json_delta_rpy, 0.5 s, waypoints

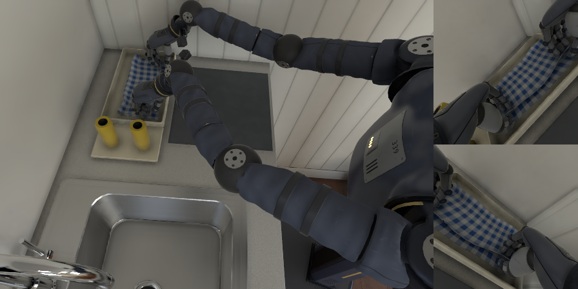R 770 -272 25, 2 1 -100, 95 30 3, 14, tips 15 32 125, 21 62 125, 4 62 125, -13 60 122, -28 63 109. L 712 -81 24, 2 0 -100, -100 -7 -2, 14, tips 15 -33 124, 21 -61 126, 4 -63 126, -13 -58 122, -28 -61 109. Base. Camera 368 405 742, 12 -52 -85, -94 -34 7

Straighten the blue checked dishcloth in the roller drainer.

{"right": {"position": {"x": 4.1, "y": 1.7, "z": -1.2}, "grip": 0.00, "thumb": {"thumb_x": 0.1, "thumb_y": 9.3, "thumb_z": 0.1}, "index": {"index_x": 0.0, "index_y": -7.5, "index_z": 0.1}, "middle": {"middle_x": 0.0, "middle_y": -9.5, "middle_z": 0.1}, "ring": {"ring_x": -0.1, "ring_y": -11.0, "ring_z": -0.9}, "little": {"little_x": -0.2, "little_y": -9.4, "little_z": 0.0}}, "left": {"position": {"x": 5.1, "y": 0.1, "z": -1.3}, "grip": 0.00, "thumb": {"thumb_x": 0.1, "thumb_y": -8.2, "thumb_z": 0.2}, "index": {"index_x": 0.0, "index_y": 11.9, "index_z": 0.1}, "middle": {"middle_x": 0.0, "middle_y": 10.1, "middle_z": -0.1}, "ring": {"ring_x": 0.0, "ring_y": 10.6, "ring_z": 0.1}, "little": {"little_x": 0.8, "little_y": 9.7, "little_z": 0.1}}, "base": {"forward": 0.1, "left": 0.0, "turn_left": 0.0}}
